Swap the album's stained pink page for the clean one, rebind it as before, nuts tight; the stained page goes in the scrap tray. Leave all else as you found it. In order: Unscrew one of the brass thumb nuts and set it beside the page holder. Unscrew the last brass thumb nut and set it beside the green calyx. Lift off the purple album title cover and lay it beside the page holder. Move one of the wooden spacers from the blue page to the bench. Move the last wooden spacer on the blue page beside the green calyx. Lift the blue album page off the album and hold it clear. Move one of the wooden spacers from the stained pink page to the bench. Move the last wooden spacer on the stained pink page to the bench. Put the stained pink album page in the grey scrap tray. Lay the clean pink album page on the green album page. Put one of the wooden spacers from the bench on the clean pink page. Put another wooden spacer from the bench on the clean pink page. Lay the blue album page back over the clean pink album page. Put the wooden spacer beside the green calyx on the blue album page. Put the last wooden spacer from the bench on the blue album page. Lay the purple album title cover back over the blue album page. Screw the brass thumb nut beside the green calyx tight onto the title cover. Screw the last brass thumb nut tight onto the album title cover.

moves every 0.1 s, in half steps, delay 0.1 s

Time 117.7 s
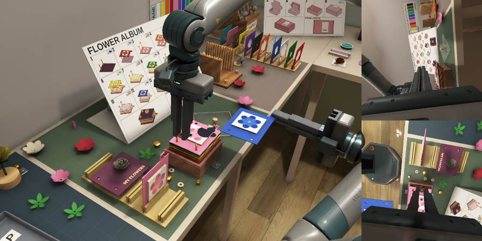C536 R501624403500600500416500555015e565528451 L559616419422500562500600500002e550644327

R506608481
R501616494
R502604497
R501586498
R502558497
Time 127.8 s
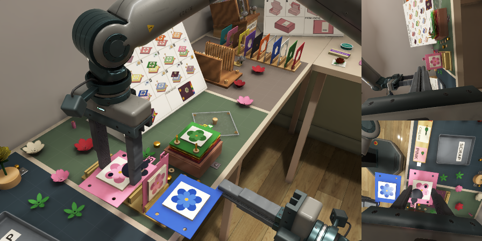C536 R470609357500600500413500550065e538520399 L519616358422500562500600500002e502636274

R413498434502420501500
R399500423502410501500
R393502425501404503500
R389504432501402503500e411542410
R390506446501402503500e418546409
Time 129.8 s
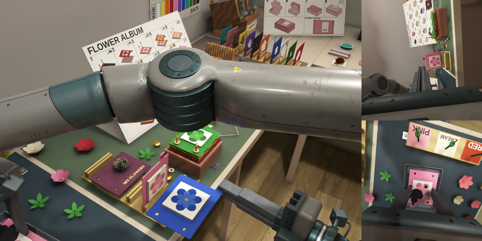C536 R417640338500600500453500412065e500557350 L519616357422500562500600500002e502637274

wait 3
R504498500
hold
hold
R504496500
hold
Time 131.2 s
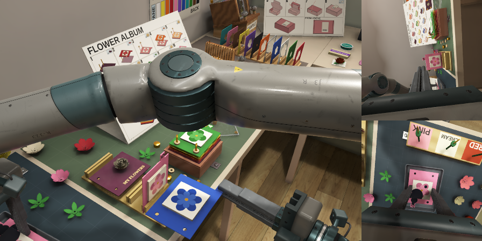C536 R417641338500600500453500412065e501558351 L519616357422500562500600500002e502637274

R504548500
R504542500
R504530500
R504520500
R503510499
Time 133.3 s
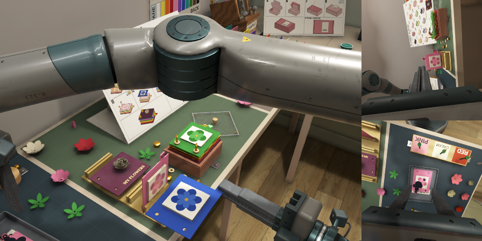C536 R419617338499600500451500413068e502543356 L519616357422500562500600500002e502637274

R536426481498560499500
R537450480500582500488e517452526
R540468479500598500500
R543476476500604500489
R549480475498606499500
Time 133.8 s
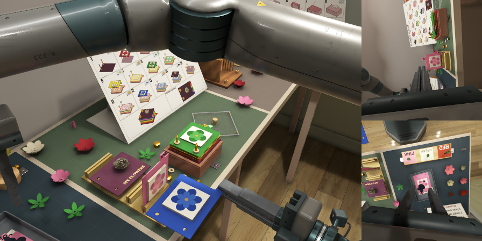C536 R426607334499600501413500451033e506532362 L519616357422500562500600500002e502637274

R552482474498606499491
R556486475498606499500
R558488476498606499494
R557492477498600499500e523462525
R552492481500592500500
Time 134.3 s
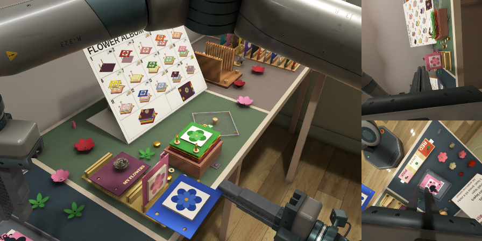C536 R436604329500600500401500515018e510526368 L519616357422500562500600500002e502637274

R541494484500572500500
R529496489500550500500
R517498494498528499500
R508498498498514499497
R503498499500504500497
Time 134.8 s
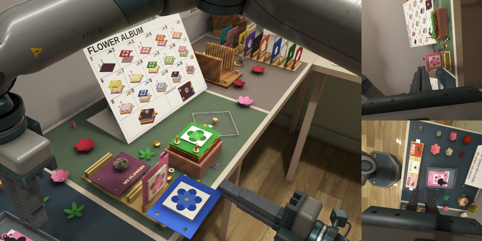C536 R442604327500600500416500554016e514520371 L519616357422500562500600500002e502636274

hold
hold
R502498497500500500500
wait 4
R501500498
hold
hold
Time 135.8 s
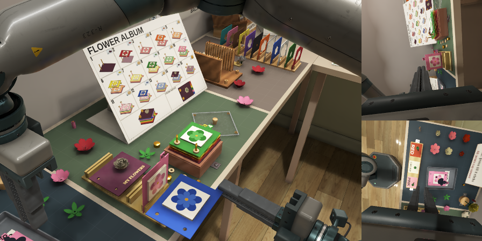C536 R442604327500600500416500555015e514520371 L519616357422500562500600500002e502636274

B500497500
B500489500
B501476500
B501464500
B502453499
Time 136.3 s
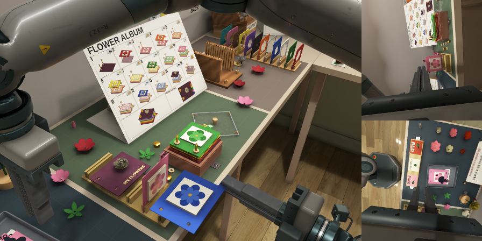C536 R446604333500600501416500555015e518520378 L523616364422500562500600500002e507636281

B502445499
B502438499
B502434500
B502432500
B502432499
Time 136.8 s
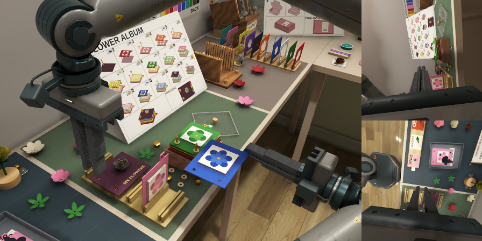C536 R462604358500600500416500555015e532520399 L539616389422500562500600500002e520636302

R501498498 B502435499
B502441499
B502449499
B501458499
B501469500
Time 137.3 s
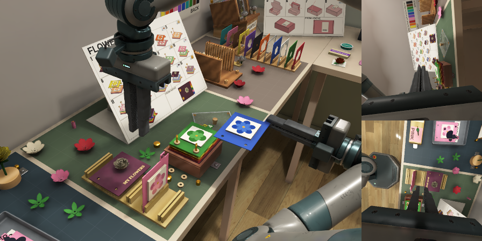C536 R479604386499600500417500555015e549520426 L556616416422500562500600500002e537636330

B500481500
hold
hold
hold
hold
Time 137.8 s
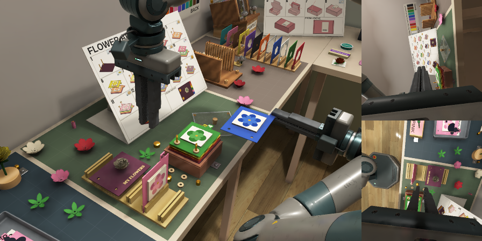C536 R482604390500600500417500555015e554520434 L559616420422500562500600500002e542636337

hold
hold
hold
hold
R499504495
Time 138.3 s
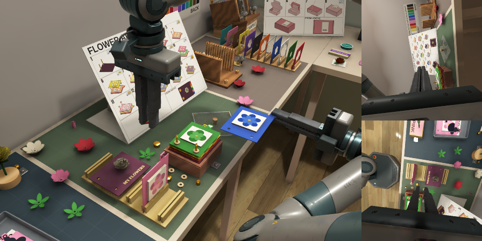C536 R482604391500600500417500555015e554520434 L560616421422500562500600500002e542636337

R499510495
R498516492
R498516492
R497510494
hold
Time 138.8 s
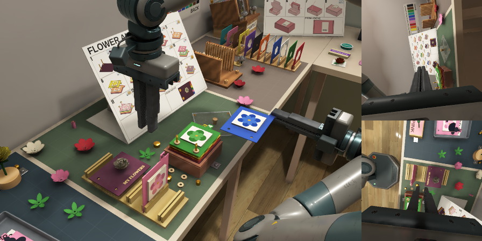C536 R481607390500600500417500555015e553522433 L560616421422500562500600500002e542636337

hold
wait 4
R512506491
R523512483
R543524474501500498500
R554532466
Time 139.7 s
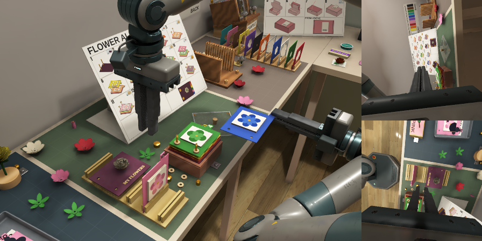C536 R483608388500600500417500555015e553522434 L560616421422500562500600500002e542636337

R551542467
R538548473498502499500
R522546485
R511540493
R504530498500500500500
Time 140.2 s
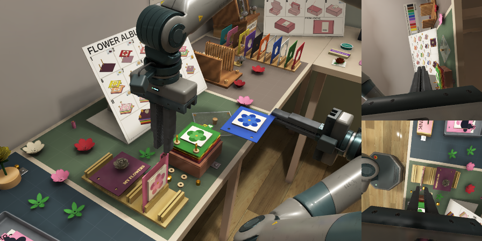C536 R491617383500600500417500556015e553525435 L560616421422500562500600500002e542636337

R504522498
hold
R502506497
R501500498
R501498498500500500495
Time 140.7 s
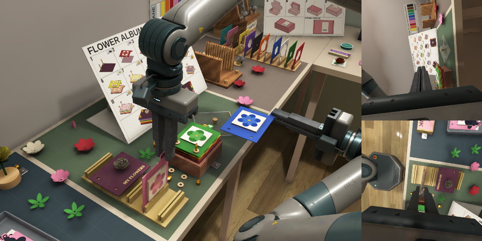C536 R491621383500600500417500556015e553527435 L560616421422500562500600500002e542636337

hold
R501498498500500500497
hold
R501498498500500500497
hold
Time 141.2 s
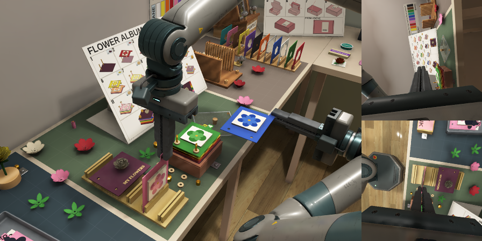C536 R491621383501600500417500556005e553527435 L560616421422500562500600500002e542636337

hold
hold
R501486498
R501474498500500500505
R501456498
R503446499
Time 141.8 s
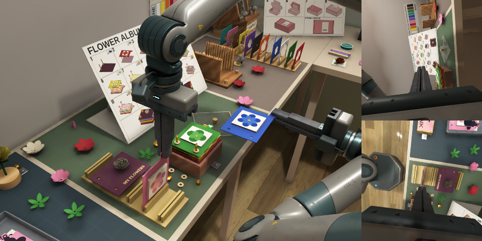C536 R491618383501600500417501556002e553525435 L560616421422500562500600500002e542636337

R504428505e513458501
R508418509498502499500
R515422518488512498500
R525440526473522494500
R530464536461532492500
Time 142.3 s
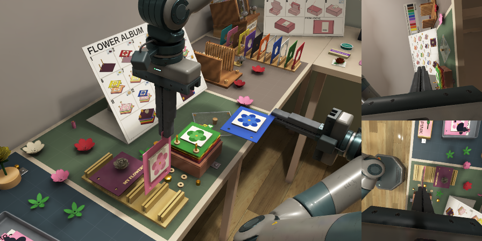C536 R492605385501600497419503558002e556518437 L560616420422500562500600500002e542636337

R533480542455538490500
R539492545450540490500
R540496546450542490500
R542502547450542490500
R542502547450542490500
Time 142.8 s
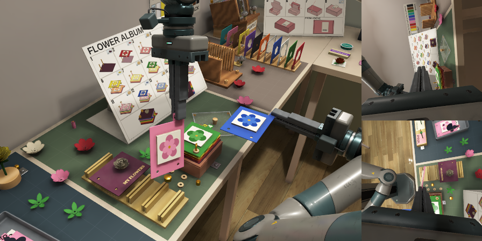C536 R500601395502592461440532573002e573528461 L560616421422500563500600500002e542636337

R540506546450542490500
R540506546450542490500
R540510546449542489500
R539510545449542489500
R539514548450540490500e603582554
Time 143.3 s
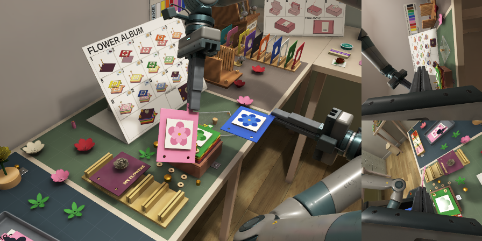C536 R507603404493576435463558572002e590541475 L560616421422500563500600500002e542636337

R539518548450540490500e605578546
R540522551450542490500e609582539
R540526551450542490500
R540528551450542490500
R540530551450542490500
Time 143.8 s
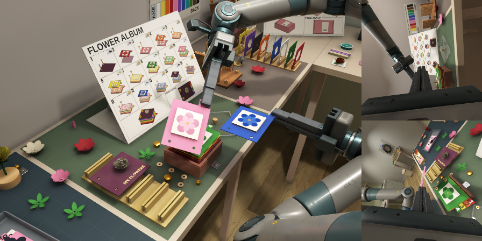C536 R516608415473547416489585552002e617561486 L560616421422500563500600500002e542636337

R538532550450542490500
R539534548450540490500
R535534543454538492500
R530534536458534492500
R522538526471526495500
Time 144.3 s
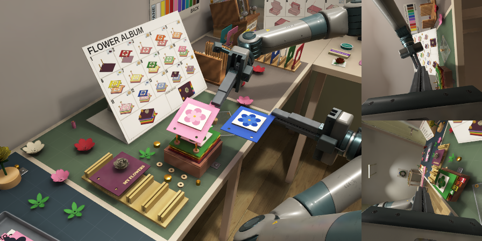C536 R524615425452521415505598521002e638576486 L560616421422500562500600500002e542636337

R516542516481514496500
R508542507
R503538502498502499500
R501526498
hold
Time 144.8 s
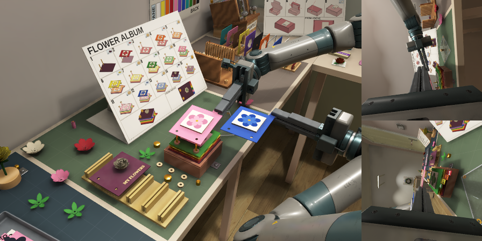C536 R525623428446515417508599513002e641583484 L560616421422500562500600500002e542636337

hold
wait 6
R498496496
hold
hold
hold
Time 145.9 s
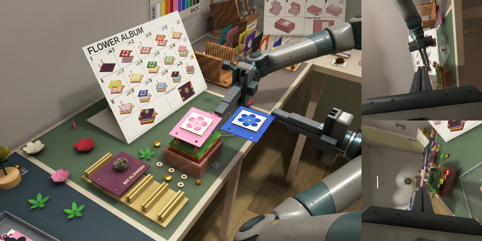C536 R525624428446515417508599513002e641583484 L560616421422500562500600500002e542636337

hold
R504500498
R505502499
R504506500
R503510499
hold
R498506499
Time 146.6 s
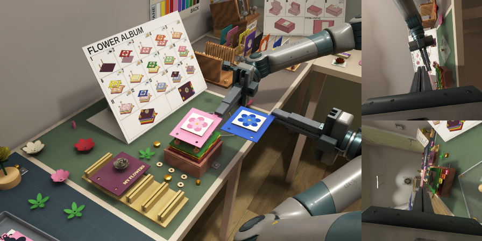C536 R526625428446516417508599513002e641583484 L560616421422500562500600500002e542636337

R497502501500496500500
R496500502500494500500
R498500499
R502500497500498500500
R507500492500506500500
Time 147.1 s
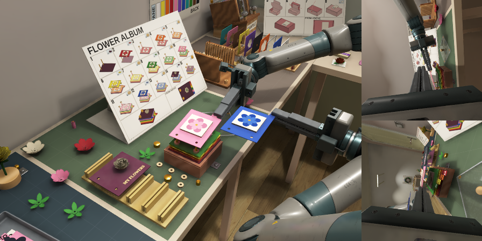C536 R525626429448515416508599513002e639584484 L560616421422500562500600500002e542636337

R509500489500510500500
R508500491500510500500
hold
R498500499500500500500
R495502501500496500500
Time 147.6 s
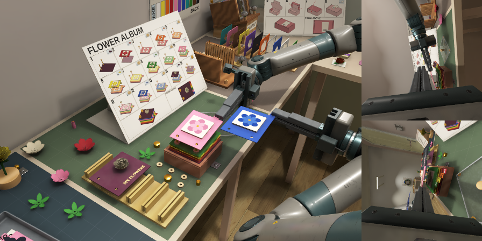C536 R526626427444515418508599513002e643584484 L560616421422500562500600500002e542636337

R495512501
R498524499500496500500e481508496
R501530498
R502528497
hold
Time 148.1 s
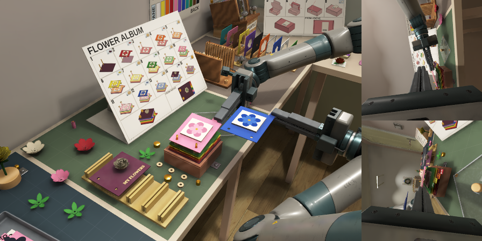C536 R526630428446515417508599513002e640586483 L560616421422500562500600500002e542636337

hold
R501502498
hold
hold
hold
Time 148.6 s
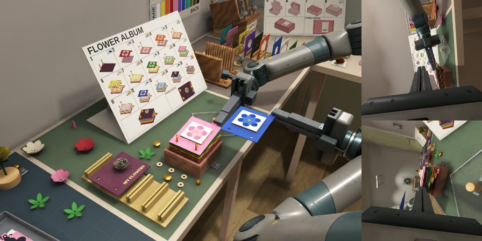C536 R526632428446515417508599513002e640587483 L560616421422500562500600500002e542636337

R500498496500500500515
hold
hold
hold
R501500498503500499500
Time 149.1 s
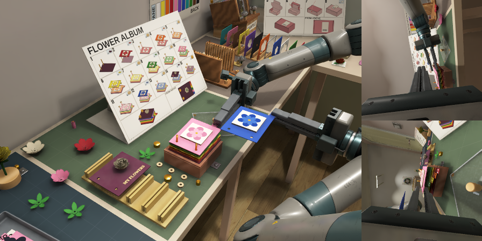C536 R526632428446515417508599512017e639587483 L560616421422500562500600500002e542636337

R503504499505500499500
R503508502507500495500
R507512508510500494500
R512512516510500494500
R517506523
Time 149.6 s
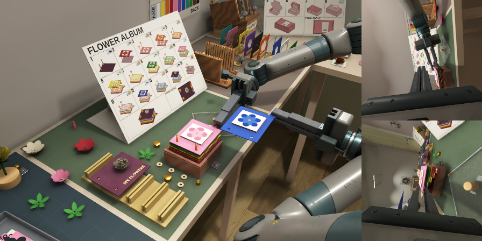C536 R526633428447519417510598516017e640586483 L560616421422500562500600500002e542636337

R523492529508496498500
R523472532512492500500
R519448527521482503500
R509426512533470507500
R496422495542462510500
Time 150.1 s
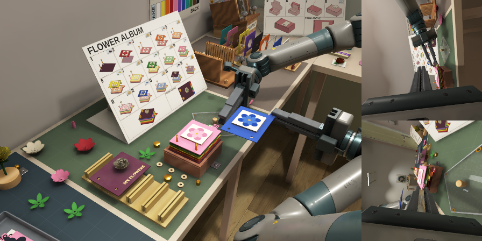C536 R530631434450526417510597524017e642580485 L560616421422500562500600500002e542636337

R484436479548456509500
R473460466550456510500
R467478458550456510500e400438498
R461488452550456510500
R460492449550456510500
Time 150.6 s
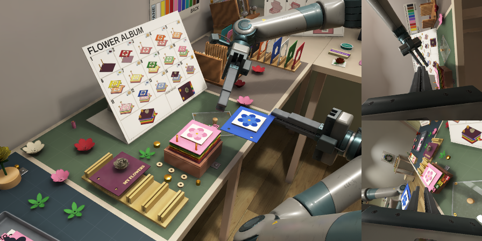C536 R527620431471549418493585553017e629567487 L560616421422500562500600500002e542636337

R458494448550456510500
R461496448550456510500
R461498448550456510500
R462498446550456510500
R462500446550456510500
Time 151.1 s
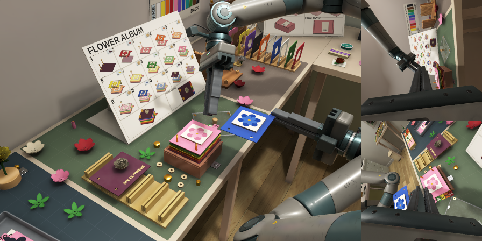C536 R518619420492576436465558573017e603552482 L560616421422500562500600500002e542636337

R463502444550456510500
R465504445550456510503
R466506443550456510500e396436431
R466508443550456510503
R467508442549456512500
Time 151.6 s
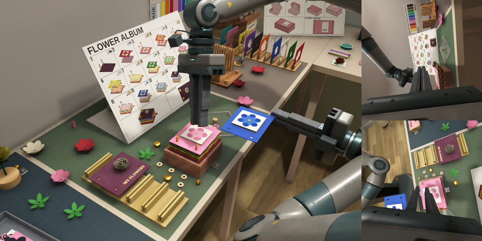C536 R511620411502592461441532574020e585542472 L560616421422500562500600500002e542636337

R467510444549456512500
R471514451549456512500
R477534459541464509500
R482564467527478506500
R490592478512490502503
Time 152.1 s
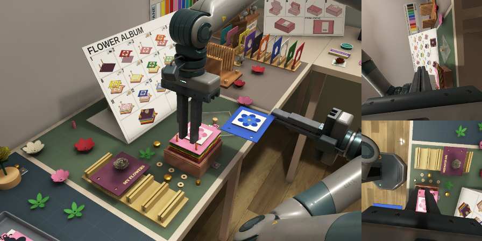C536 R504623400501600494419504558022e567532455 L560616421422500562500600500002e542636337

R495606488
R500598496e480560486
R502576497
R502548497
hold
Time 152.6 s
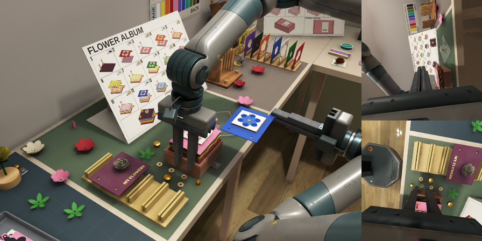C536 R503643398501600500416501554025e561542450 L560616421422500562500600500002e542637338

R501508498
R501502498
hold
hold
R501508498
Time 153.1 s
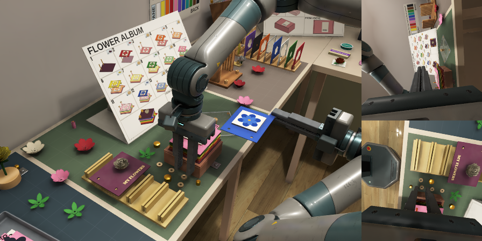C536 R503646398500600500416500555025e560544450 L560616421422500562500600500002e542637338

R501518498
R503530499
R501534498
R501530498
R501524498
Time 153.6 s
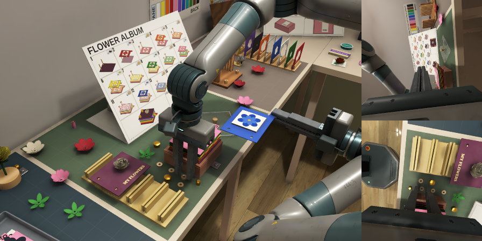C536 R503650398500600500416500555025e560547450 L560616421422500562500600500002e542637338

hold
R503504499500500500488
R501500498
hold
hold
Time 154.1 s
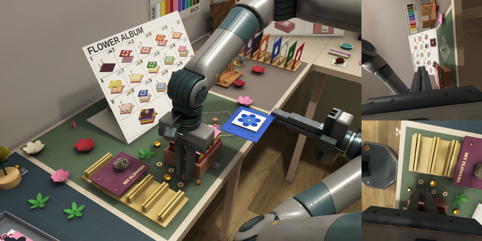C536 R503653398500600500416501555015e560549450 L560616421422500562500600500002e542637338

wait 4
R500500500
hold
hold
hold
R503486499
R503470499
R501438498
R501412498
R500392496
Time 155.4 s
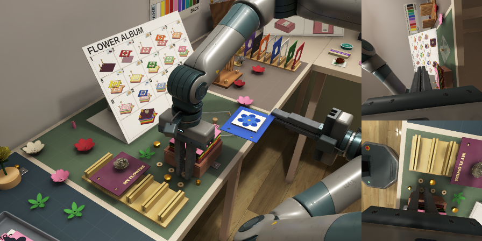C536 R503648398500600500416500555015e561544451 L560616421422500562500600500002e542637338

R500384500
R495392518e519436511
R488408541e523448516
R478442570
R473476588
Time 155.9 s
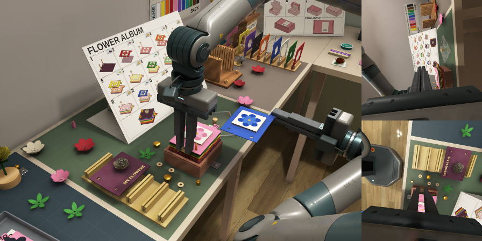C536 R502628400500600500416500555015e564533452 L560616421422500562500600500002e542636338

R478508575502500501500
R487524548
R494522519
hold
hold
